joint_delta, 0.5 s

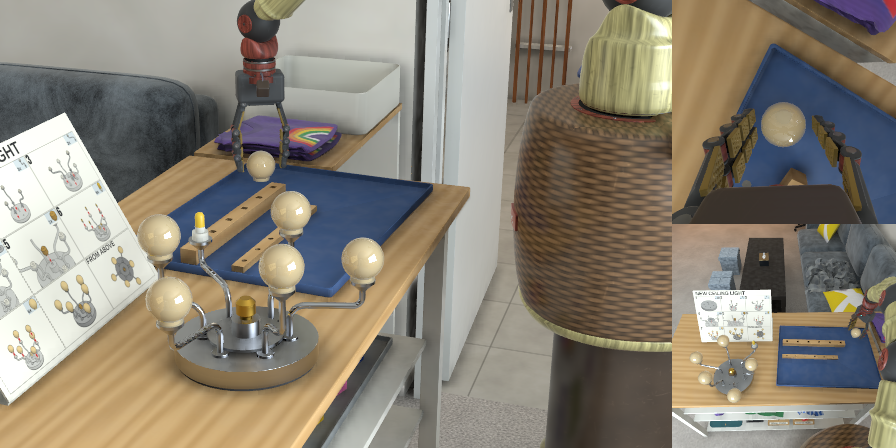R joints 36 62 21 47 0 49 41, 652 -457 909, 0 0 -100, -98 -21 0, 74. Torso joints 411. Base. Camera 436 1673 1602, 3 -93 -36, -100 -3 0

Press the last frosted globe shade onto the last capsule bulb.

R500499501501500499500470 B500500500
